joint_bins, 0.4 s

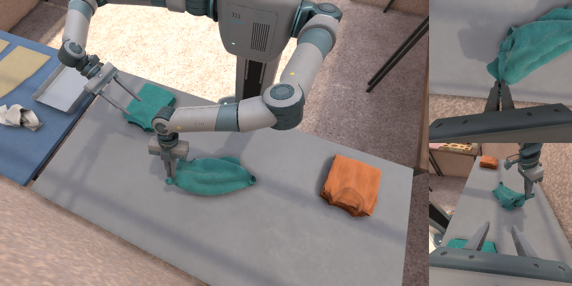R joints 108 77 -108 105 133 -64 -65, 540 -342 247, 11 70 -71, 99 -13 2, 63. L joints 100 0 -107 78 80 -73 -84, 718 -96 162, 39 3 -92, -24 97 -7, 6. Torso joints 693. Base. Camera 855 193 979, -35 -21 -91, -39 92 -6

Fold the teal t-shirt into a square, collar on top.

125 128 131 126 136 130 123 125 138 144 139 150 129 125 163 14 128 128 128 128
